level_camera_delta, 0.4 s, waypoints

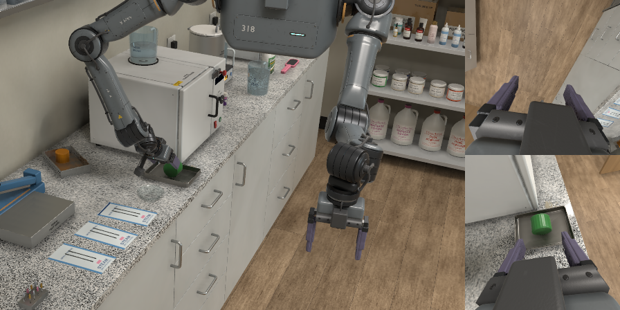R -161 1026 1955, 26 70 67, 93 0 -37, 75. L 270 797 1163, 0 100 0, -98 0 19, 94. Base. Camera 1115, 3 45 89, 100 -6 0

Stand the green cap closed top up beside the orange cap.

R514542540500499500494 L500500500 B500500500
